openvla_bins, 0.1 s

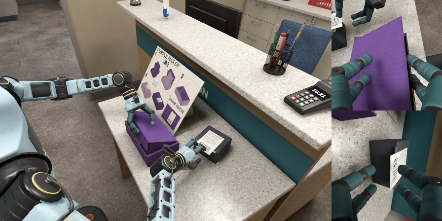R 126 165 829, 60 -7 80, 32 -89 -31, 34, tips 18 -25 131, 19 25 131, -19 25 131, -19 -25 131. L -87 67 881, 43 90 2, -86 41 -29, 51, tips 19 37 131, 19 -30 131, -19 -37 131, -19 44 131. Base. Camera 746, 0 -76 -65

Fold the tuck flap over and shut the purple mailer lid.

128 128 128 128 128 128 78 128 128 128 128 128 128 128 128 128 128 128 128 127 130 129 131 131 124 126 128 129 128 128 128 128 128 127 128 128 128 128 128 128 128
